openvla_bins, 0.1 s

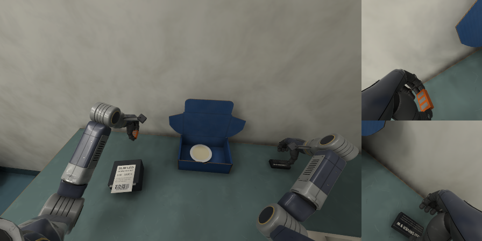R 474 163 681, 0 75 66, 7 -66 75, 59, tips 15 10 124, 21 84 125, 4 84 126, -12 85 121, -28 87 109. L -213 61 685, 0 75 66, -4 66 -75, 40, tips 16 -20 124, 21 -76 125, 4 -75 125, -13 -70 122, -27 -88 110. Base. Camera 645, 0 -75 -66

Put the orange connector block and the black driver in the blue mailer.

128 136 135 128 129 129 143 128 130 128 128 127 128 128 127 128 128 126 128 128 126 128 128 128 128 128 128 128 68 128 128 128 128 128 128 128 128 128 128 128 128 128 128 128 128 128 128
